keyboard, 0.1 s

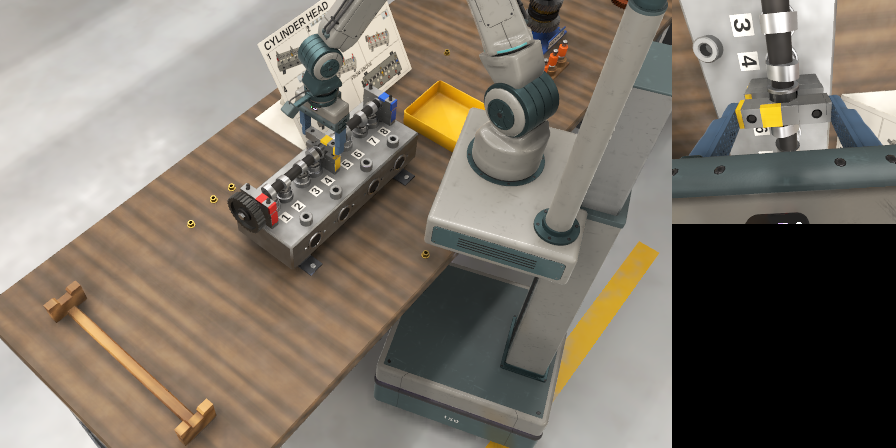R -28 1116 1082, 1 100 1, -76 0 65, 83. Base. Camera 1312, 0 80 61, 100 0 0

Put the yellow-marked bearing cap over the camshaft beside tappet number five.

> f3 x10
